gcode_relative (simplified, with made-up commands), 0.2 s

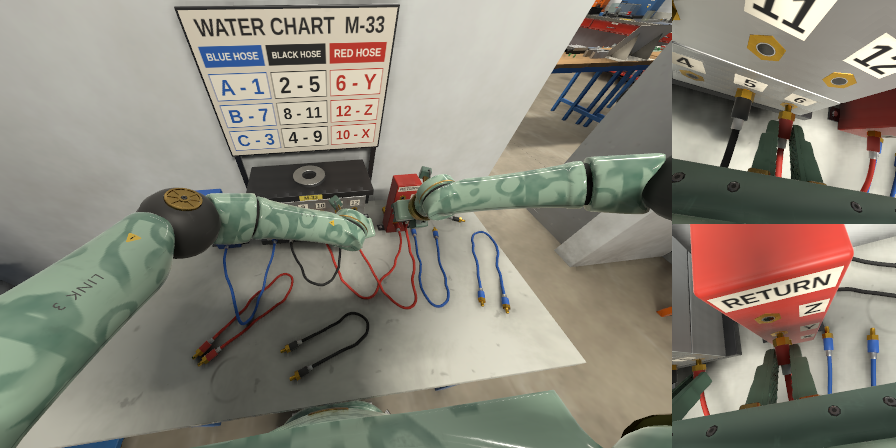R 558 -255 108, 55 1 -83, 1 -100 0, 14. L 552 -115 57, 58 -21 -79, 0 -97 26, 14. Base. Camera 133 -10 580, 66 -8 -74, -12 -99 0

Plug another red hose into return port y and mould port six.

T1 G91 G1 X0.0 Y0.0 Z0.0 A0.0 B0.0 C0.0 S0.0
T2 G91 G1 X1.1 Y0.0 Z-0.1 A0.0 B0.0 C0.0 S0.0
